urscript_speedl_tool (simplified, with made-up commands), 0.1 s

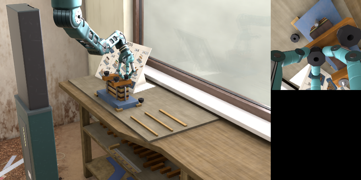R -57 731 2068, 0 100 0, -80 0 59, 29, tips 0 -21 151, 20 12 151, -20 12 151. Base. Camera 926, 0 37 93, 100 0 0

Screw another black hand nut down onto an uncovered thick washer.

speedl(in_tool([0.000, 0.000, 0.000, 0.00, 0.01, 1.00]), a=5)
rq_move(233)
set_thumb([0.000, 0.000, 0.000])
set_index([0.000, 0.000, 0.000])
set_middle([0.000, 0.000, 0.000])
set_base([0.000, 0.000, 0.00])
